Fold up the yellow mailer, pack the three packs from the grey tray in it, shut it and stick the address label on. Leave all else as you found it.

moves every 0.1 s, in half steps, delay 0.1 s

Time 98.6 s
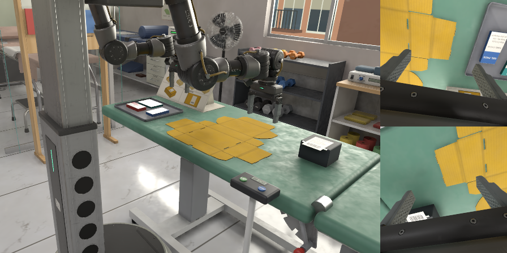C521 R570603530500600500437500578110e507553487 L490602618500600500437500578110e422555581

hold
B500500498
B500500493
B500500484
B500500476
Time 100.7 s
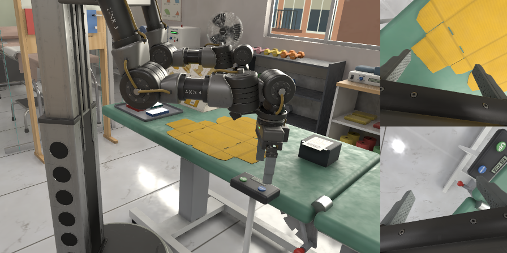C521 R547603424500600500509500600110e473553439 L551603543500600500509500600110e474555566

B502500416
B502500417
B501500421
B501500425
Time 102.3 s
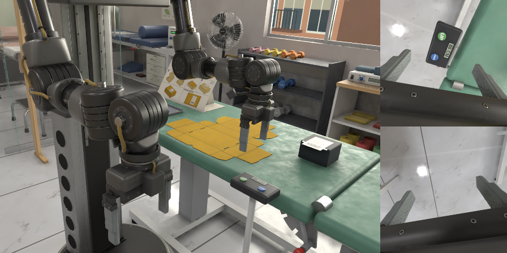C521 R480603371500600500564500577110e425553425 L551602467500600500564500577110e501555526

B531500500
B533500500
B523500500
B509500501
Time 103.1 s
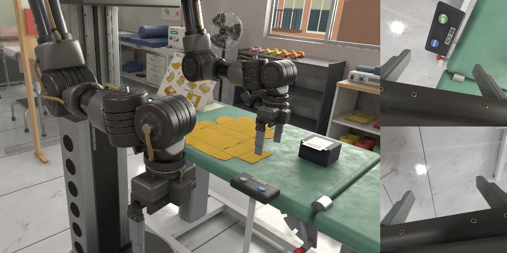C521 R492602365500600500562500578110e436553417 L560602463500600500562500578110e510555520

B501500537
R506504498 L506504498 B501500544
L498498504 B500500550
R497494505 B500500557
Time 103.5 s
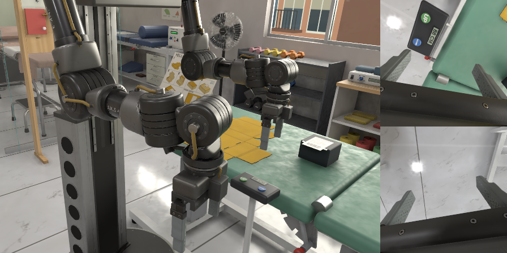C521 R509604371500600500553500585110e445553417 L565603476500600500553500585110e508555527

L496498505 B500500562
B501500567
R504502500 B501500572
B501500576
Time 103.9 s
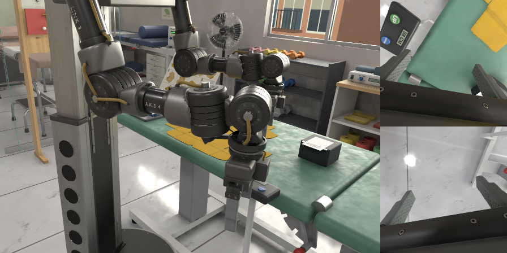C521 R531603386500600500537500593110e460553419 L567603499500600500537500593110e502555538

R499498503 B501500581
L497498503 B501500583
B501500585
B501500587
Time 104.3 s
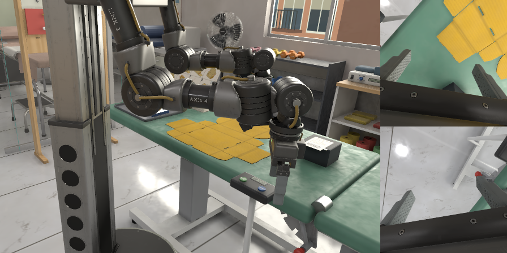C521 R555603410500600500514500599110e478553426 L564602529500600500514500599110e492555551

B501500587
R500500500 B501500589
B501500588
B501500587
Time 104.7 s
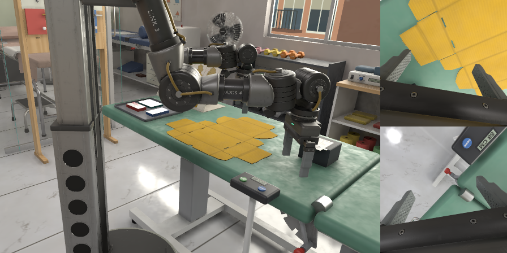C521 R574603442500600500489500599110e495553437 L553603559500600500489500599110e477555563

B501500586
B501500584
B501500580
B501500577
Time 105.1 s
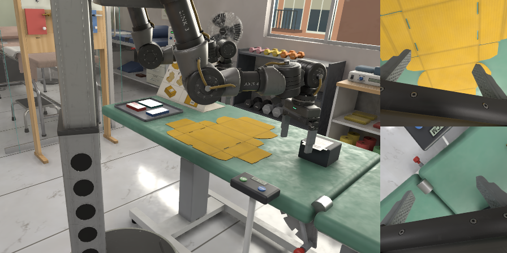C521 R584603477500600500465500594110e509553453 L535603585500600500465500594110e461555570

B501500572
B501500568
B501500563
B501500557
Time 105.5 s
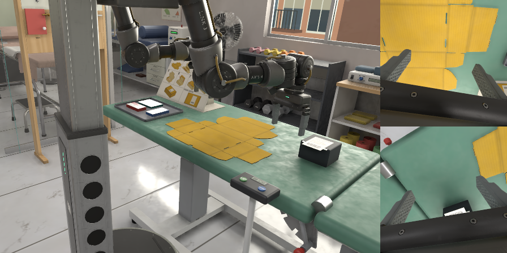C521 R586603507500600500447500584110e518553469 L516603602500600500447500585110e446555573

R499500497 B501500550
L501500498 B501500543
B500500537
B500500530
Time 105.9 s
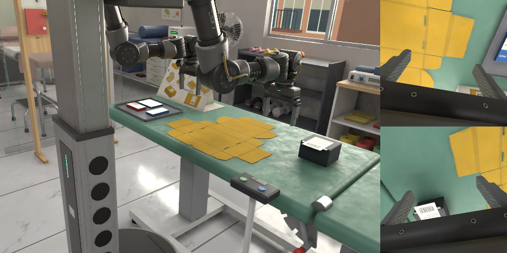C521 R584603527500600500435500576110e521553480 L501603612500600500435500576110e435555573

B500500522
R501500498 L501498498 B501500514
R502500497 L503498500 B500500507
hold
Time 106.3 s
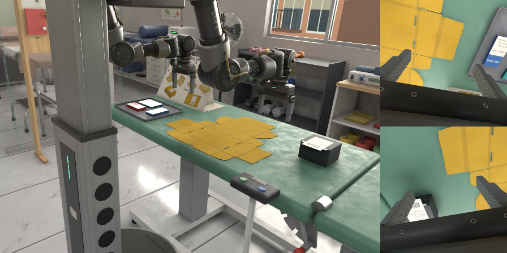C521 R582603535500600500431500572110e523553486 L494602615500600500431500572110e430555572

hold
hold
hold
hold
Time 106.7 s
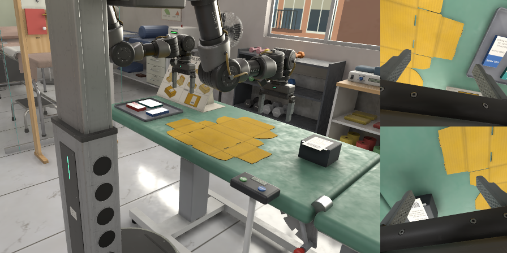C521 R582603535500600500431500572110e523553486 L494602615500600500431500572110e430555572

R522476502494514482500 L510502510518516499500
R542452503488528464500 L519502518537534496500
R542444505488532457500 L519506518545544495500
R527454509494528459500 L515510510542546495500
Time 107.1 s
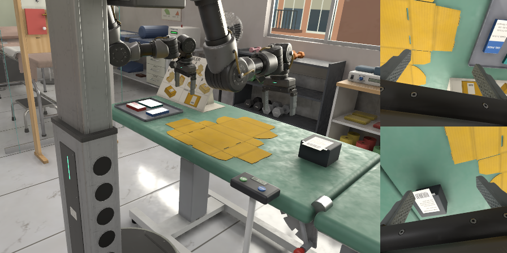C521 R588597535515599493441514580110e528553482 L497603618502599516442488581110e426555577

R512466510500522459500 L511514506542550495500
R502478507504516460500 L509516502541552494500
R496490502509508463500 L503518500538554492500
R493496499511502468500 L501516496533554491500e472440614
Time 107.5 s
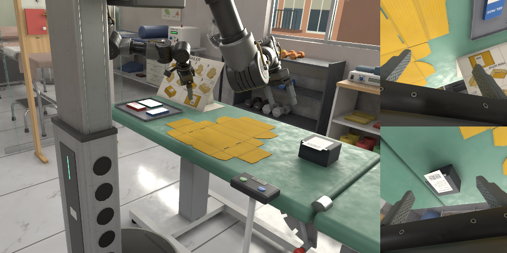C521 R590590537542590489460529587110e541549471 L499605619515590542471464589110e414551596

R490504497513496472500 L498514493530558491500e490434605
R490508497514488473500 L501514493529562490500e506430595
R491514495516478477500 L503510493524568486500
R491516498516468480500 L510504488517570485500
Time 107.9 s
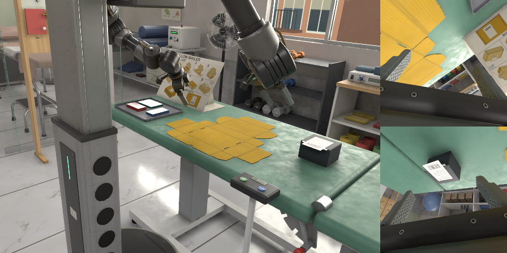C521 R588591536560580499462529588110e554541460 L499608617540578549504445584110e412537618

R492516507514456486500 L519498479507574488500
R492514517509446492500 L529492474496574489500e485450547
R486512530504434495500e558430498 L527484476484570497500e497438554
R480510543500424500500e538450492 L524478480475560506500e512432556
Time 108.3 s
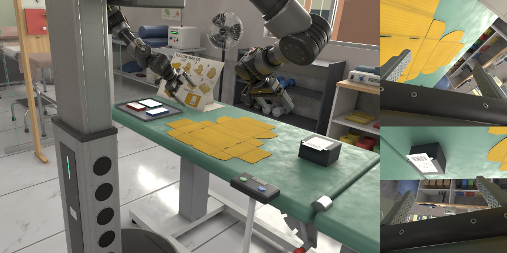C521 R586594538564573526439527574110e572524456 L503608613566571524539441570110e410527629

R474508548493420505500e527458489 L514470489472546516500
R470502547488420508500e527458496 L505462497471536526500
R469496539482422509500e531452509 L498450512474526533500
R468490533478422511500e534448522 L493440525476518540500
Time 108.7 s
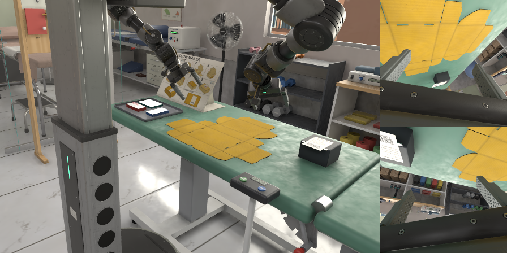C521 R581596546540577551409527530110e579514455 L506601611559580490566460563110e414513639

R474480523473422511500e535440533 L487428536482508545500
R476470511470424512500e533436545 L483418540486500546500
R484456497466426514500e533428555 L476402545491494549500
R488442486463432514500e531420564 L472388547495488550500
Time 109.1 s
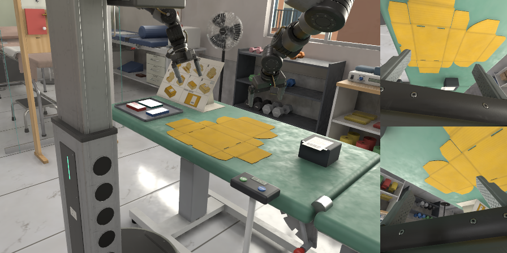C521 R576592550507588548405521475110e585503461 L503587619533592477576488564110e425497646

R496418476461436517500 L479408539500488538500
R498398468459440519500 L488454518501492521500
R500414474469458513500 L495490503499498507500
R500456490483480505500
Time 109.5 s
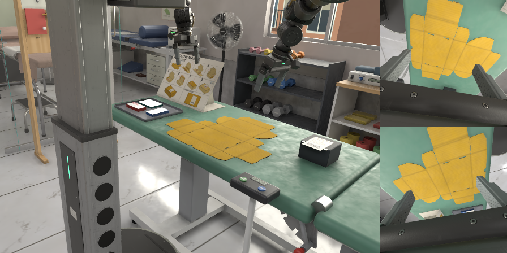C521 R575576544481596521424499435110e591486473 L499573624514596478573505569110e433482648

R498488499
R499498502499498502500
hold
R500500500
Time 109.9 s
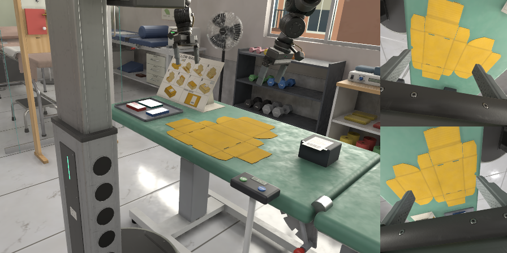C521 R575573543479596516427495432110e591482476 L499573624514596477573505568110e433482648

hold
R499504502e500504503 L499506502e503506500
R499516502e500514503 L500516500e503516500
R500528500e500528500 L500528500e503528500
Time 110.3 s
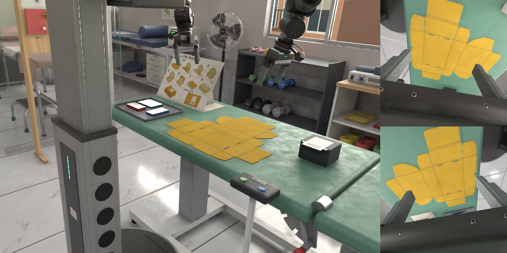C521 R575573544478596515427495432110e591482477 L499573625514596478573505568110e433483648

R501538498e500538500 L500538500e501538498
R501548498e499544502 L500548500e501544498
R500548500e499544502 L500548500e501546498
R499544502e499542502 L500544500e503542500
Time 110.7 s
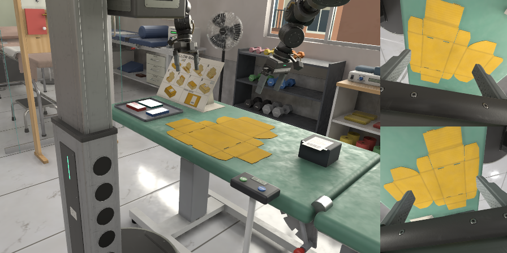C521 R575582543478596515427495432110e591489477 L499582625514596478573505568110e434490648

R499536502e500536500 L500536500e502536501
R500538500e500538500 L500538500e502538501
R500540500e500542500 L500540500e500542500
R500540500e500542500 L500540500e500542500
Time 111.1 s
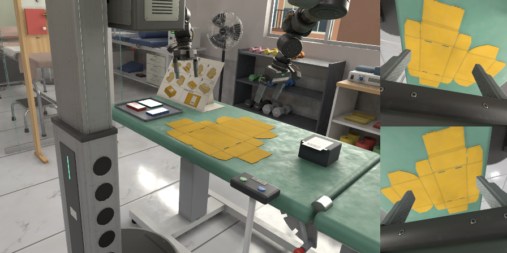C521 R575590544478596516427495432110e591497477 L499590625514596478573505568110e434498648

R498544499e500542500 L500542500e500544500
R500542500e500542500 L500542500e500544500
R500540500e500542500 L498540499e500542500
R500538500e500540500 L500538500e502538501
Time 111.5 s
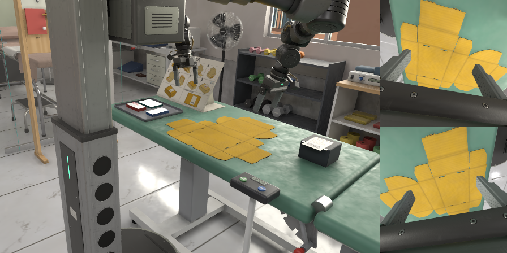C521 R575599544478596516427495432110e591506477 L499599625514596478573505568110e434507648

R498542499e500542500 L500542500e502542501
R500544500e500544500 L500544500e501546498
R500542500e500542500 L498542499e501542498
R500538500e500538500 L500538500e500538500
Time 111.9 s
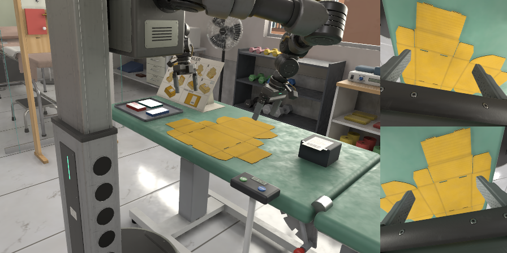C521 R575608544478596516427495432110e591514477 L499608625514596478573505568110e434516648

R500538500e500538500 L500538500e502540501
R500538500e500540500 L500540500e500542500
R500538500e500540500 L500538500e500540500
R500540500e500540500 L500540500e500540500
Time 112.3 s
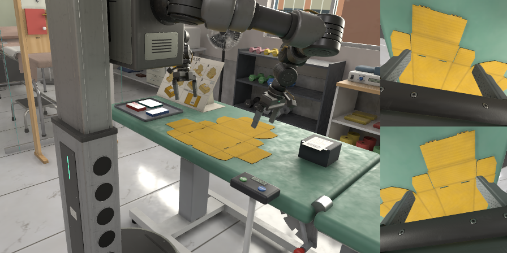C521 R575615544478596516427495432110e591522477 L499616625514596478573505568110e434524648

R498542499e500542500 L500540500e502540501
R498542499e500544500 L498542499e502542501
R500538500e501542498 L500538500e500540500
R500530500e501534498 L500530500e499536502
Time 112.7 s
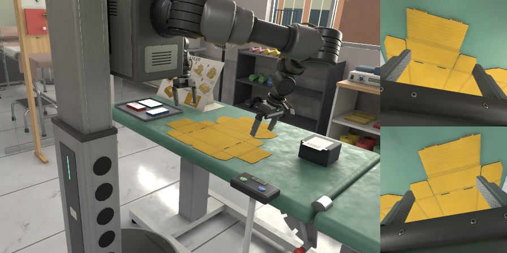C521 R575624543478596515427495432110e591531477 L499624625514596478573505568110e434532648

R500518500e501522498 L500518500e499524502
hold
hold
hold
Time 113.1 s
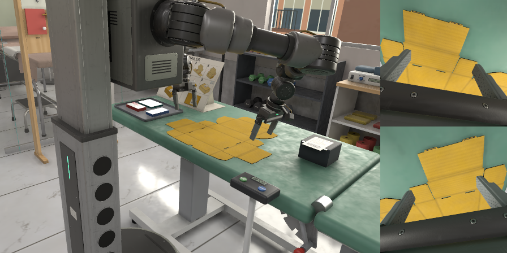C521 R575627544478596516427495432110e591536477 L499627625514596478573505568110e433537648

hold
hold
R500506500 L500506500
R498528499 L498528499
R497552497 L497552497
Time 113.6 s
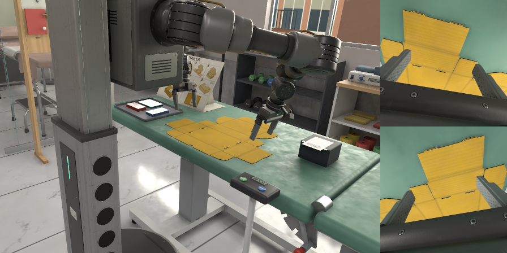C521 R575627544478596516427495432110e591536477 L499627625514596478573505568110e433537648

R495568496 L495566496
R497566497 L497566497
R497550497 L497552497
R498532499 L498534499
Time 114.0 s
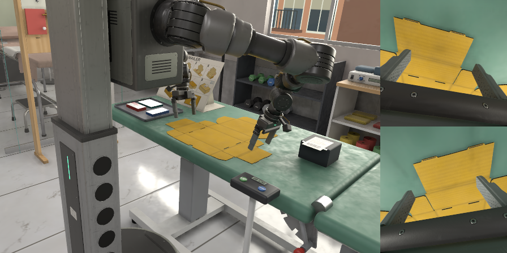C521 R574639543478596515427494432110e589543478 L499639624514596477573506568110e435544646

R500520500 L501520498
R500514500 L500514500
R500512500 L500510500
R500510500 L500508500
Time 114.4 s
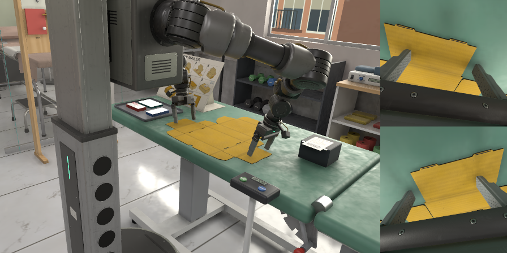C521 R574645543478596516427495432110e588546479 L498645624514596477573505568110e435548645

hold
hold
R492504491 L492504491
R483504483 L483504483
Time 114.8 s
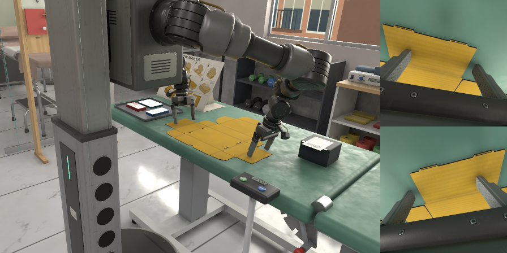C521 R574645543479596516427496432110e588547479 L498645624515596478573504568110e435548644

R471504472 L470502473
R465504467 L462502464
R460502463 L459504462e477502507
R462502467e504498480 L465504467499500502500
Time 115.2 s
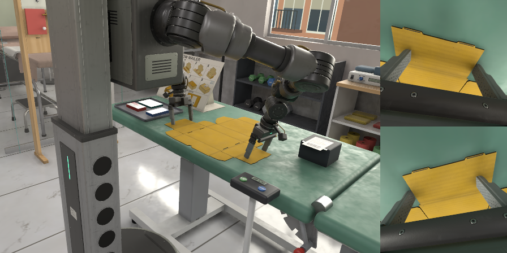C521 R570645539480596517427496432110e589547474 L494645620515597478573504568110e431549645

R467504468 L465504470
R470502471 L467502471
R481500479 L478500482
R494490498 L495490493499500502494
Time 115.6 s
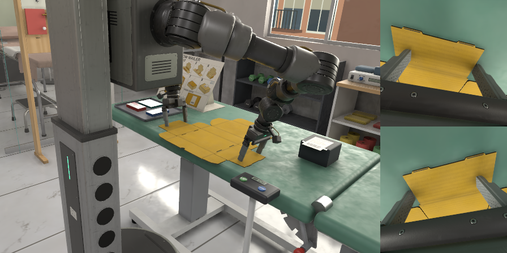C521 R563645532479596516427496432110e589547469 L487645613515597479573504568110e426549647

R496464517 L507458495500500500500
R489438532500500500500 L510430485502502494487
R473444553501500498500 L504430460505504484500
R460468568501500496500 L494448434509504473494
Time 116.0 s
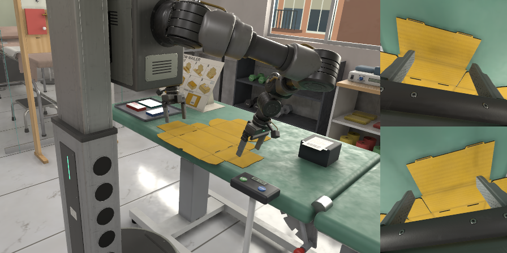C521 R561639535479596516427495432110e590544470 L488638612516596479573503568097e425545648

R454488579 L490472417509504469500
R455496582501500498500 L488490410511504468494
R455498584e477506586 L487498405511506468500
R456500580501500498500e473504584 L485500403510506465494
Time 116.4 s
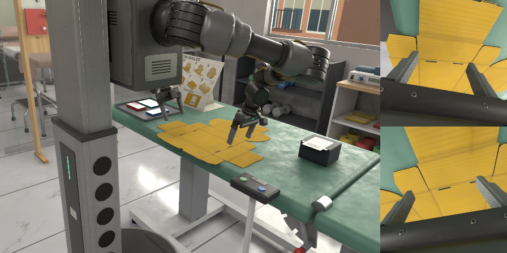C521 R553634550480597517427497432110e588545485 L486630596535593485574483565085e419549648

R456502577503500497500e469504583 L486498406509506466500
R455506574 L485498411509504469493
R464514558 L488498426509504473500
R474526538 L491500438508502478500e389606418
